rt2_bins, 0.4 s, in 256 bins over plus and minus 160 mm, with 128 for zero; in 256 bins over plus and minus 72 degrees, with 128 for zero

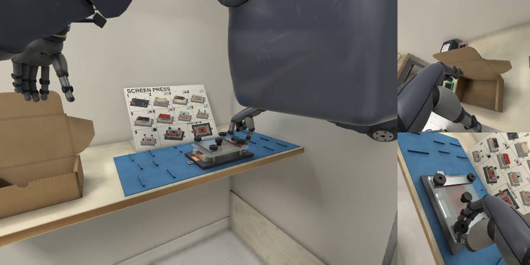R 426 -167 70, 0 0 -100, 80 60 0, 20, tips 14 30 124, 24 65 125, 5 64 124, -10 41 58, -21 40 52. L 463 374 267, 0 0 -100, -81 -58 0, 96, tips 15 12 123, 21 -106 124, 4 -106 125, -13 -107 122, -28 -104 102. Camera -114 298 301, 85 -45 -27, -48 -88 -3

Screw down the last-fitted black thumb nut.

0 128 128 128 128 128 105 243 128 125 130 129 131 129 128 129 128 128 129 127 128 129 127 128 128 128 128 128 128 0 128 128 128 128 128 128 128 128 128 128 128 128 128 128 128
